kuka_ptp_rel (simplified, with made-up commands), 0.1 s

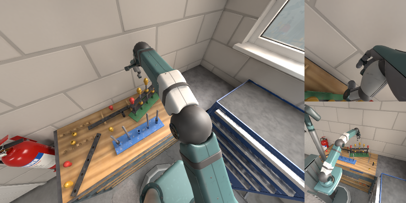R joints -76 45 49 49 -5, 222 718 324, 5 0 -100, 17 99 0, 23, tips 16 20 106, 17 74 108, 6 44 74. Torso joints 651. Base. Head 53 54. Camera -16 231 763, 35 47 -81, 80 -60 0

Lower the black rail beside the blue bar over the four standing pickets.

PTP_REL {A1 -0.08, A2 0.00, A3 -0.01, A4 0.00, A5 0.05}
GRIP(23.7)
SET_base({forward -0.2, left 0.0, turn_left 1.81})
